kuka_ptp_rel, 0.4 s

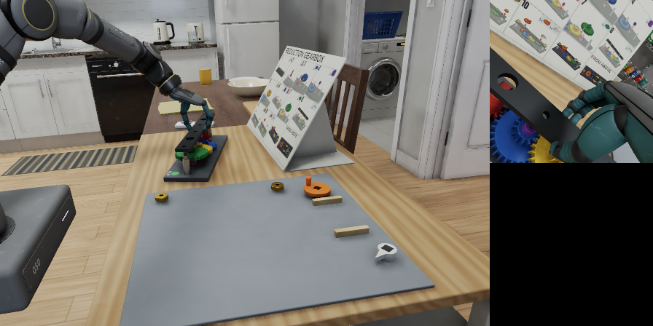R joints -51 41 3 75 -46 57 97, 461 384 91, 3 4 -100, 95 -31 2, 31, tips 12 18 104, 20 61 106, 6 61 105. Torso joints 470. Base. Camera 437 -544 363, 15 91 -39, 98 -18 -4

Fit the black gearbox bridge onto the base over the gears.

PTP_REL {A1 0.16, A2 0.97, A3 0.08, A4 -0.40, A5 0.26, A6 -0.04, A7 -0.28}
GRIP(15.8)
